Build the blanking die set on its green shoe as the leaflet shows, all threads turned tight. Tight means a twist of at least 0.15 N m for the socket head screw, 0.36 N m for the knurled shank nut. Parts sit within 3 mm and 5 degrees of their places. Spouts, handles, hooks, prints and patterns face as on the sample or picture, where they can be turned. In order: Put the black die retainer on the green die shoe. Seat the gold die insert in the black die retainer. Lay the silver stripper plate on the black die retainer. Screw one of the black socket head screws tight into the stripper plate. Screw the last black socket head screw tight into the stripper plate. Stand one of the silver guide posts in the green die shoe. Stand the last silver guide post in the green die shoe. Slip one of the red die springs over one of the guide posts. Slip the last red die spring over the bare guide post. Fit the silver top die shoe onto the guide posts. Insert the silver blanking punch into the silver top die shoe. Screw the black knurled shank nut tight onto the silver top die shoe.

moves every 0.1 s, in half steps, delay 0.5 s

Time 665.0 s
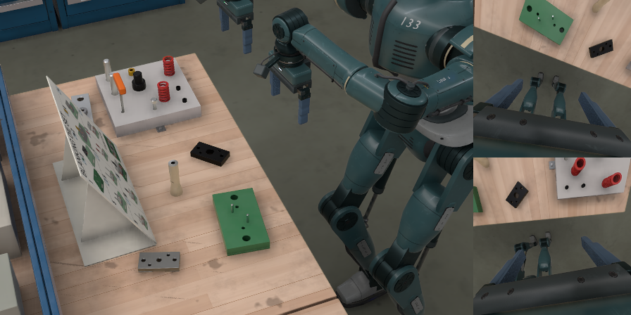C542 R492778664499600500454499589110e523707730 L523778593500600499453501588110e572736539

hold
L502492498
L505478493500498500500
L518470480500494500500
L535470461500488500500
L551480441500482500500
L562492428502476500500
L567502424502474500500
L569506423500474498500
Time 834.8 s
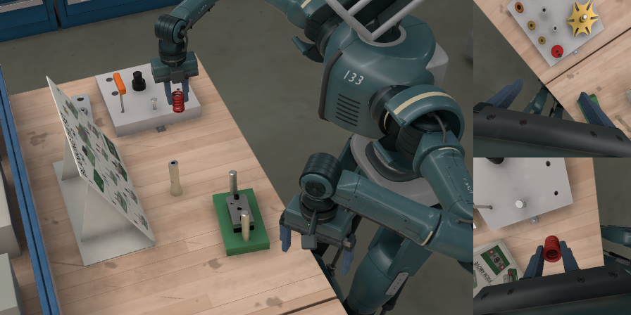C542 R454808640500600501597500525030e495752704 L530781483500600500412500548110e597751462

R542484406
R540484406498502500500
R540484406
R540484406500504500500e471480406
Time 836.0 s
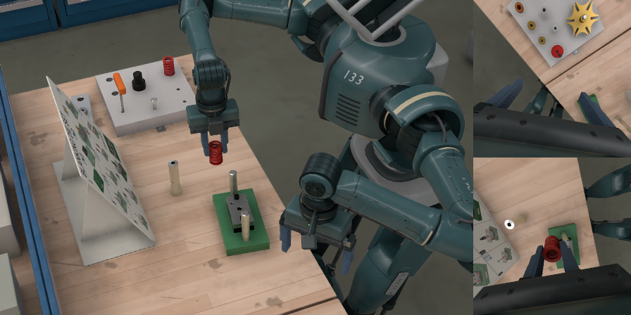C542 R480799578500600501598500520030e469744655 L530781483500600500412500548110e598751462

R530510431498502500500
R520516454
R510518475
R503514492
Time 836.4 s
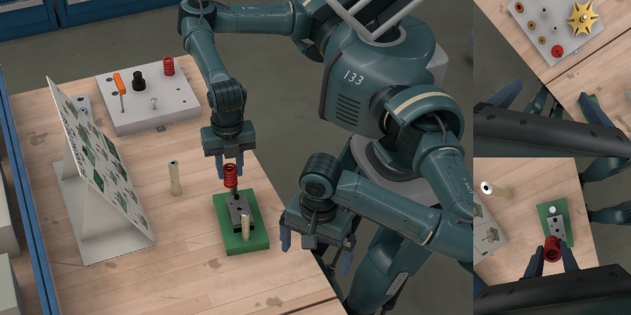C542 R488797558500600501598500518030e470742633 L530781483500600500412500548110e598751462

hold
hold
hold
hold
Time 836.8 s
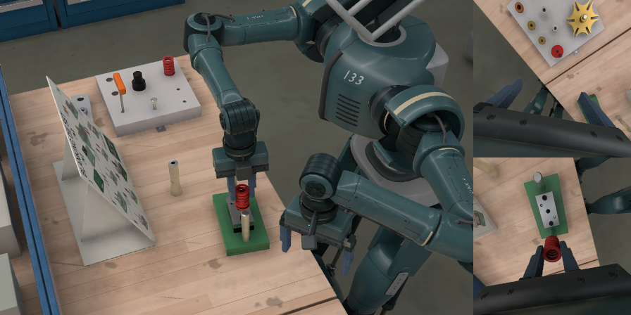C542 R494800545500600500599500517030e474744617 L530781483500600500412500548110e598751462

R502504500
R504512500
R504516500
R502516500
R500518500
R500524500
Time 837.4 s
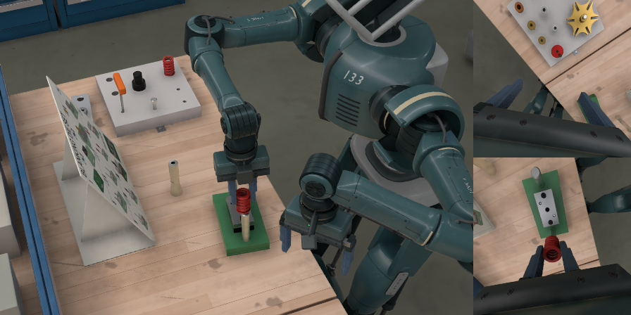C542 R494801544500600500599500517030e475745616 L530781483500600500412500548110e598751462

R500534500
R502544500
R502550500
R500552502
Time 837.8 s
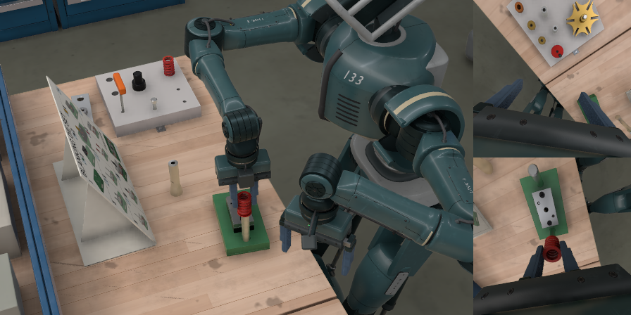C542 R495805544500600500599500517030e475747616 L530781483500600500412500548110e598751462

R500548500
R500542500
R500530500
R502520500
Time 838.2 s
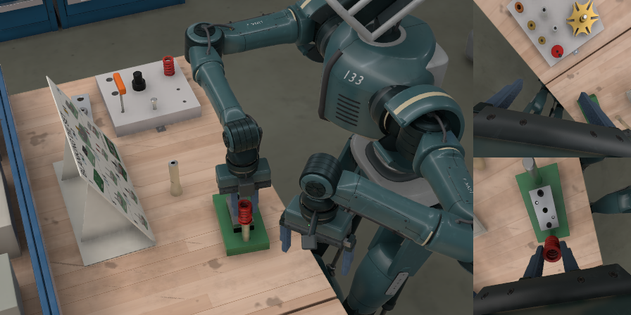C542 R495812544500600500599500517030e475750616 L530781483500600500412500548110e598751462

R502514500
R500512500
hold
hold
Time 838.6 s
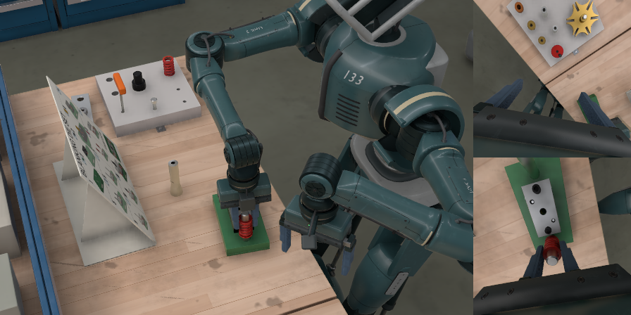C542 R494822544500600500599500517030e475755615 L530781483500600500412500548110e598751462

hold
R500502500
R500500500500500500513
hold
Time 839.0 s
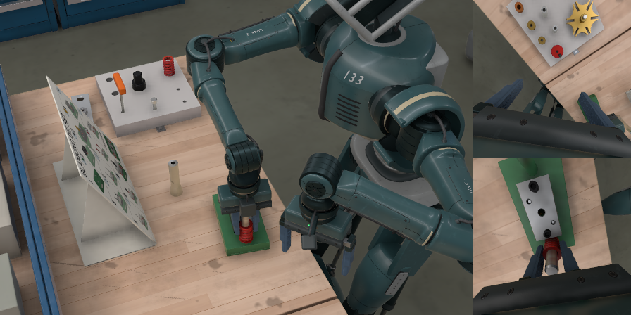C542 R495826544500600500599500517030e475757615 L530781483500600500412500548110e598751462

hold
hold
R500498500
R500486500
R498470502
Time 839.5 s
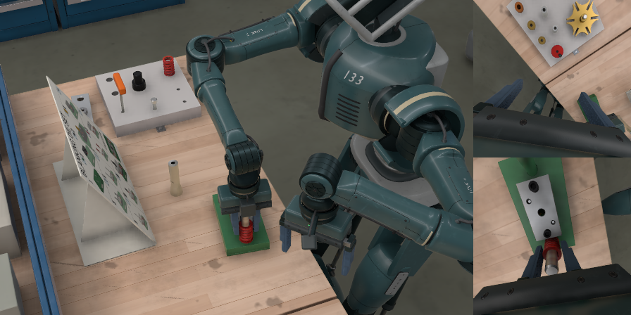C542 R495826544500600500599500517039e475757615 L530781483500600500412500548110e598751462

R497450508
R494436519
R482438548
R473448575e477460578
R466462593e477468599
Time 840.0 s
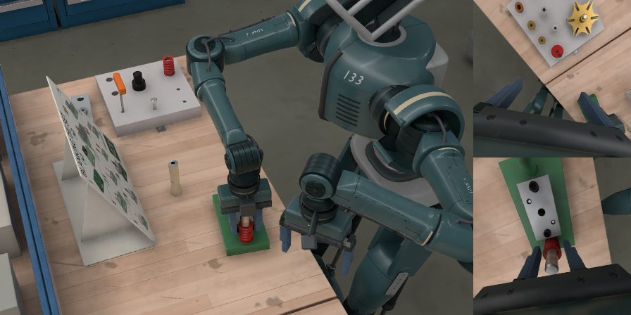C542 R495825544500600500599500517043e475757615 L530781483500600500412500548110e598751462

R467472601
R465480604
R465486604
R466492606
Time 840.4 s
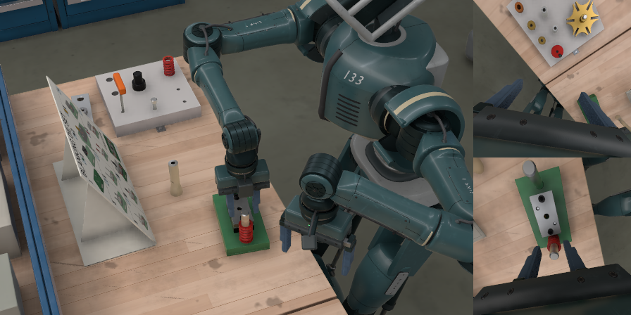C542 R493813549500600500599500517043e473750621 L530781483500600500412500548110e598751462

R466496606
R463498604
R463500604
R465502604
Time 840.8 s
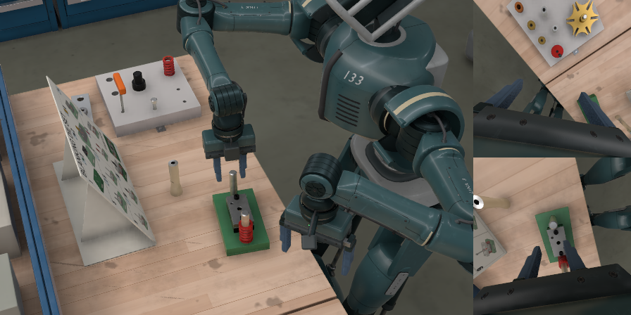C542 R486806570500600499599500517043e469745643 L530781483500600500412500548110e598751462

R466502606e550504602
R464500606e555506593
R463500604e560508589
R465502604
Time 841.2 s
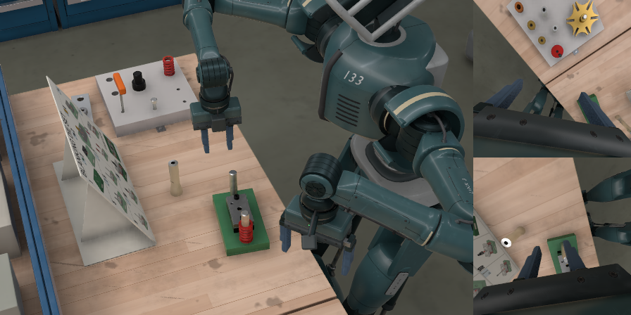C542 R479804593500600499599500517043e472746668 L530781483500600500412500548110e598751462

R465502604
R463500604
R463500604
R464500606
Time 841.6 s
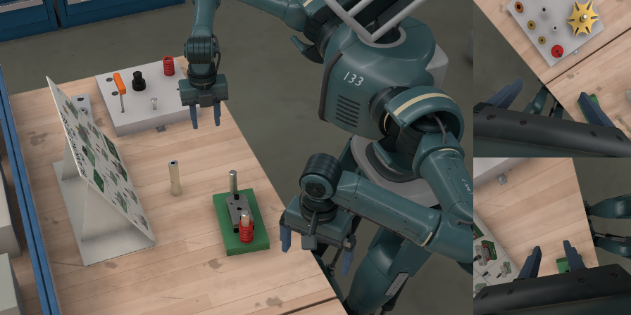C542 R471805616500600499599500517043e482748690 L530781483500600500412500548110e597751462

R464502606
R463502604
R463500604
R463500604
